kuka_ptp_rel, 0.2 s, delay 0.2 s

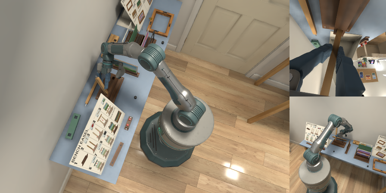R joints 41 47 87 41 78 -125, 532 -229 139, 13 73 -67, -91 36 22, 17. Torso joints 130. Base. Camera 428 329 1525, -10 -33 -94, -99 5 9

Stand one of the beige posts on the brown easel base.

PTP_REL {A1 -0.02, A2 0.26, A3 -0.43, A4 -0.07, A5 0.35, A6 0.32}
GRIP(29.8)
